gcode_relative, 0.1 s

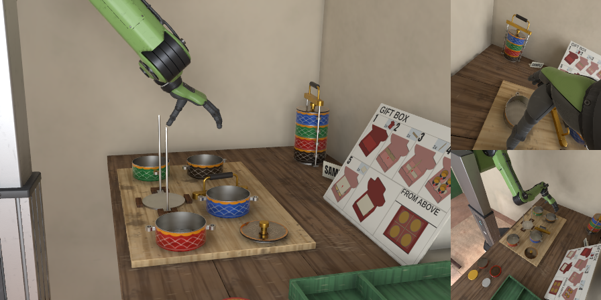R 355 -490 968, 19 -5 -98, -8 -100 4, 96, tips 17 -29 116, 23 119 118, 4 120 123, -14 118 117. Base. Camera -1127 -373 1322, 95 -13 -28, -14 -99 2

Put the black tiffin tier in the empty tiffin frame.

G91 G1 X-0.6 Y-3.1 Z-4.9 A0.6 B0.5 C-3.3 S96.0
